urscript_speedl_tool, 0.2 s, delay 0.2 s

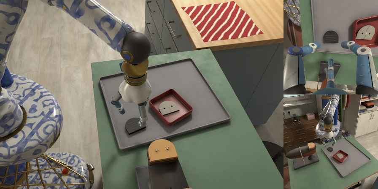R -9 640 471, 0 100 0, 99 0 -10, 63, tips 0 -40 146, 34 20 147, -34 20 147. Camera 741, 1 76 65, 100 -2 0

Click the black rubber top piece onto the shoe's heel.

speedl(in_tool([0.011, -0.006, 0.072, 0.00, -0.01, -0.02]), a=5)
rq_move(141)
set_thumb([0.000, 0.000, 0.000])
set_index([0.000, 0.000, 0.000])
set_middle([0.000, 0.000, 0.000])
